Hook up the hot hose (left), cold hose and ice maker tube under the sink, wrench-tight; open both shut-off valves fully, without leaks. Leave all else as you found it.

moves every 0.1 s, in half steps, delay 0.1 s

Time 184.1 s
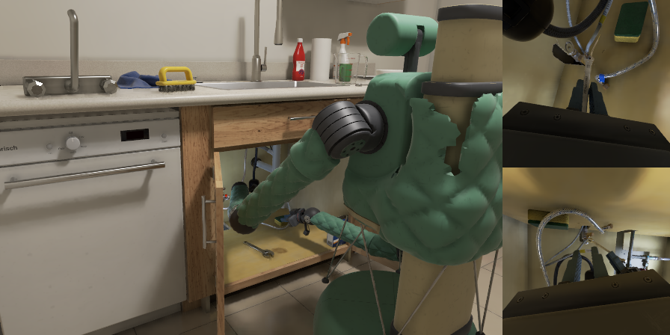C516 R544704710441538571433527431020e661680577 L499700728524576561552543426012e494641570

L516518473524472496500
L499496502500500500500
hold
hold
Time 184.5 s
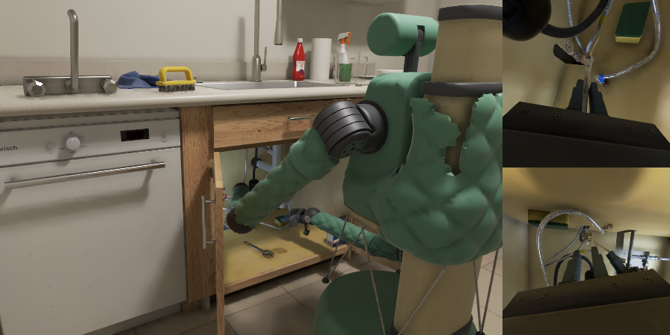C516 R544704710441538571433527431020e661680578 L499700727522575563553545428012e492640568

hold
hold
hold
Le526516504
Le547530503
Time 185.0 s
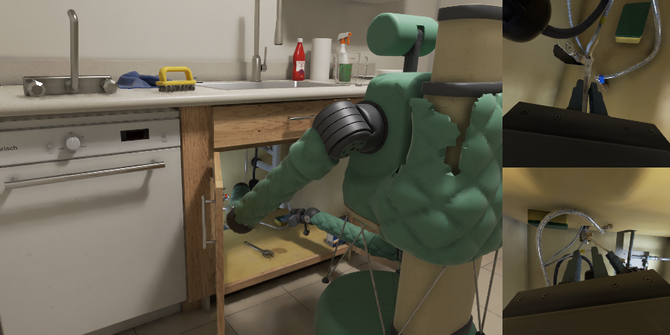C516 R544704710441538571433527431020e661680577 L499700728522575563553545428012e492640568

L503498499e561536504
Le563532508
Le564530510
Le566528511
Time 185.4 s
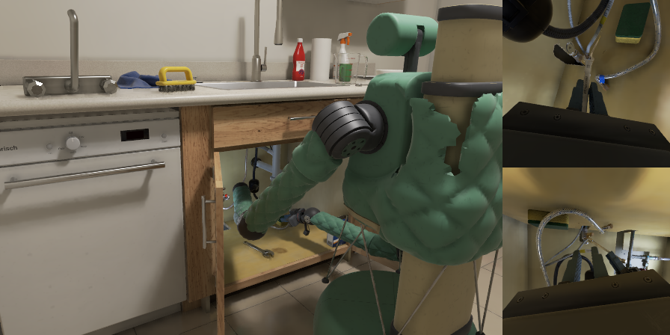C516 R544704710441538571433527431020e661680577 L499700728522575562553545428012e502647569

Le566524514
Le567520517
Le561514518
hold
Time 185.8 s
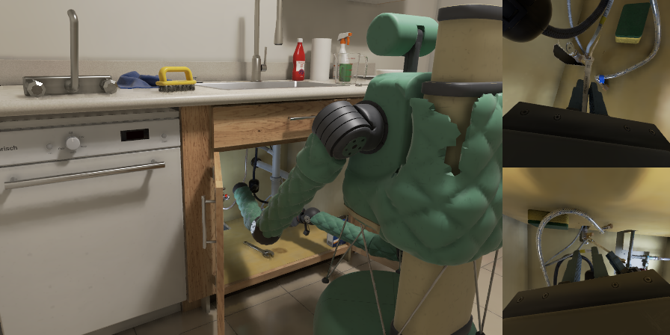C516 R544704710441538571433527431020e661680578 L499700727522575563553545428012e515653570

hold
hold
hold
L500502488508494495500
L500506477513488494500
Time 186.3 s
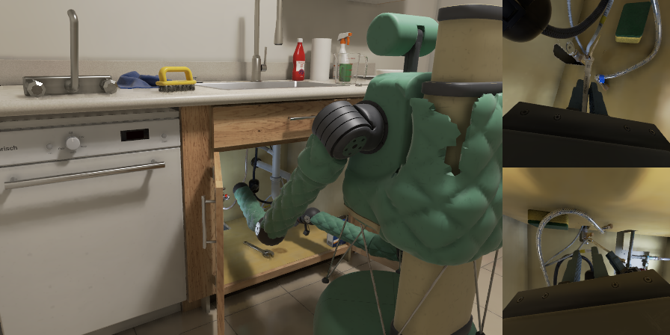C516 R544704710441538571433527431020e661680577 L499700728522575563553545428012e519654571

L505512475517484494500
L511506486515484498500
L517508487514484499500
L513504489513484501500
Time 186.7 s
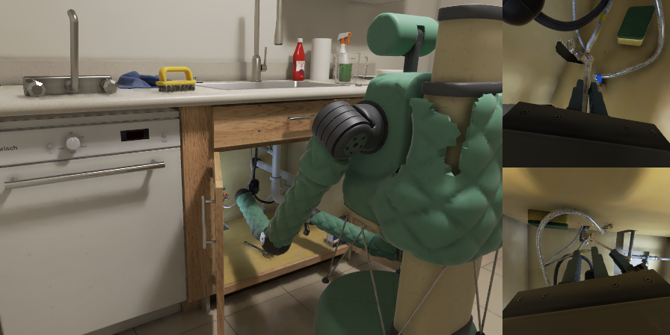C516 R544704710441538571433527431020e661680578 L500703724517568571561550438012e525661563

L510504492509490501500
hold
L500496500
hold
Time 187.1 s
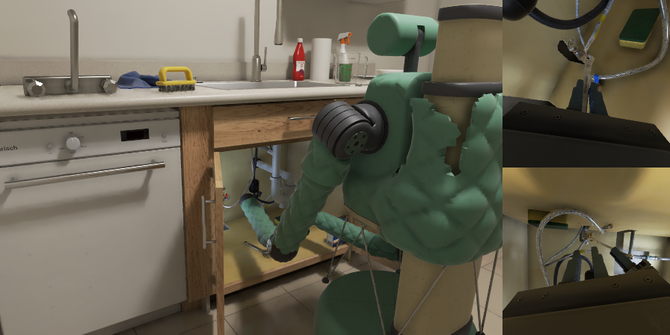C516 R544704710441538571433527431020e661680578 L502704722511563577565554446012e530664559

hold
hold
hold
L502496501
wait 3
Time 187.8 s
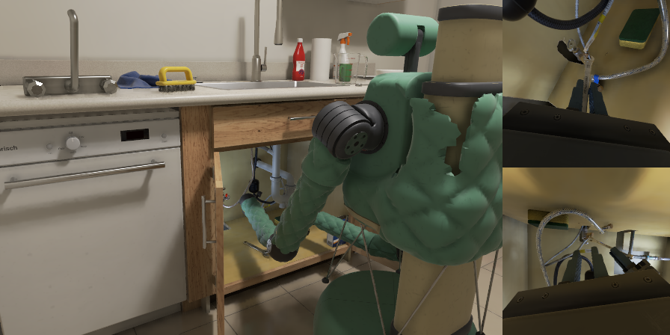C516 R544704710441538571433527431020e661680578 L502704722511563576565554446012e530664559

L508502495507490500500
L516508493513482501500
L524516491518478501500
L520512493520478502500
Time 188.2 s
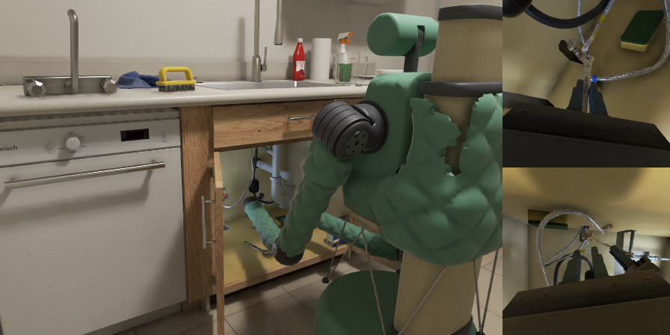C516 R544704710441538571433527431020e661680578 L505705722505559581569557454012e535666557

L514508492513484501500
L505500496
hold
hold
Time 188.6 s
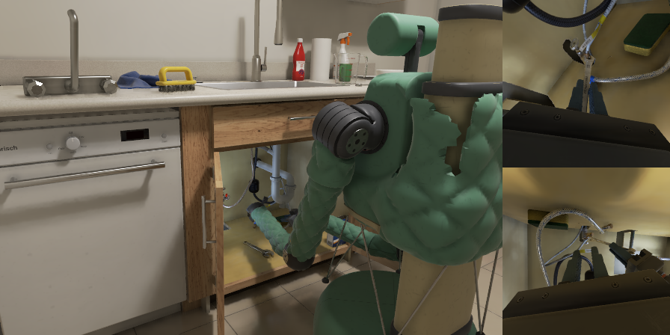C516 R544704710441538571433527431020e660680578 L507707721497553585572560465012e545670554

hold
Le470496496
Le442494491
Le427490486
Le427488489
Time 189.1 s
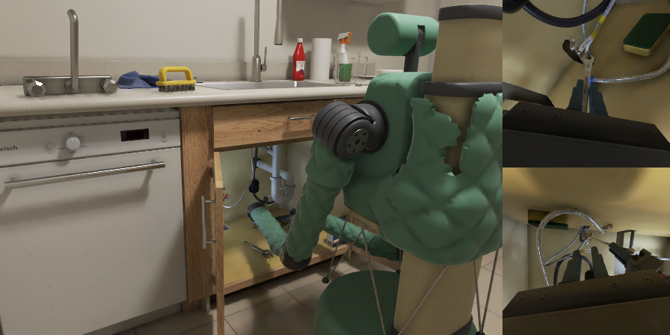C516 R544704710441538571433527431020e660680578 L507707721497553585572560465012e540669553

L501496498e428486492
Le429484495
Le431480498
Le433476499
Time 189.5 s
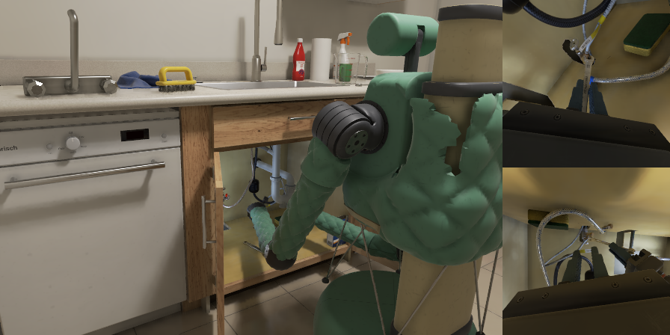C516 R544704710441538571433527431020e661680578 L507707721497553585572560466012e526667550

L500496500e436476501
L508504498506494501500e492498498
L518510497513482501500
L528514496521476501500
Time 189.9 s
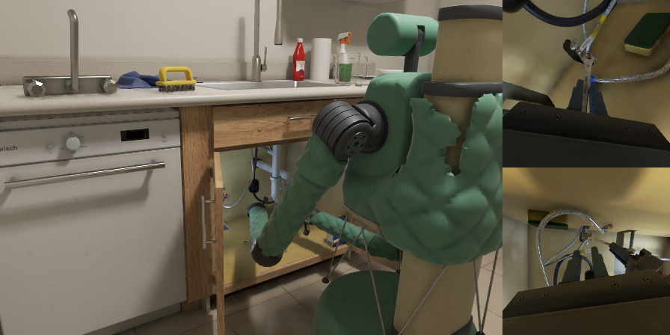C516 R544704710441538571433527431020e661680578 L507707721495552586572561467012e516664549

L525514497522474502500
L520514498518478501500
L513510501511484502500e596512515
L501500505e546502516
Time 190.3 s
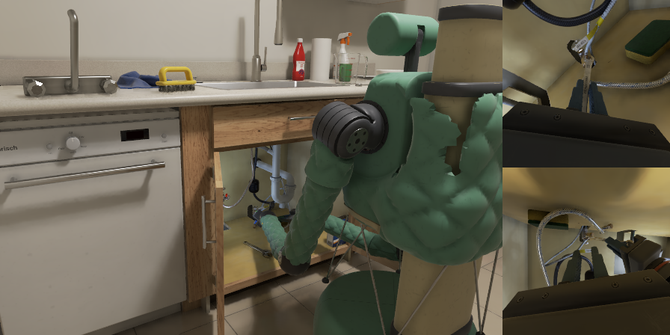C516 R544704710441538571433527431020e661680578 L512711720481540590576564487012e543671548

L499496506502496501500e517498515
L499496506
L505500508
L501496505498502499500
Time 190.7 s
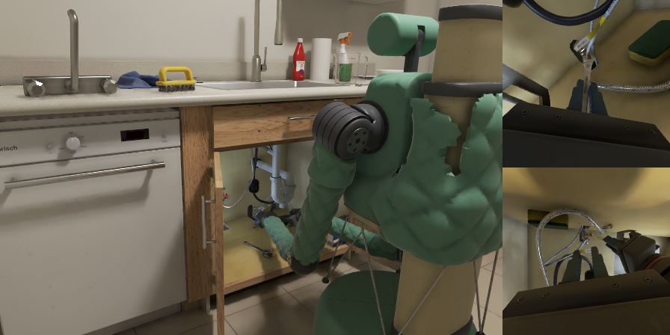C516 R544704710441538571433527431020e660680578 L512711722477538590576565492012e548671550

L493490503496506500500
L495494504500502500500
L508502507507494500500
L511504504506492501500
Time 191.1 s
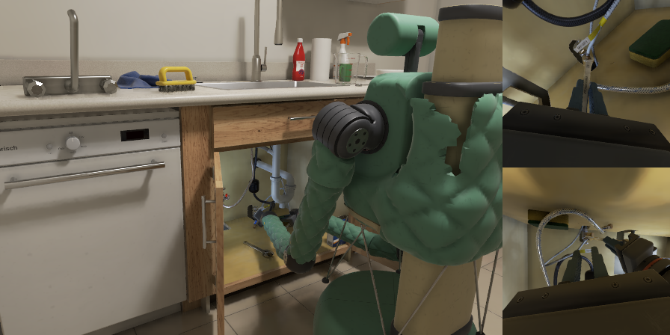C516 R544704710441538571433527431020e661680578 L511711723479539590576565490012e545671551

L501498503499500502500
L495494501496504500500
L496494500
hold
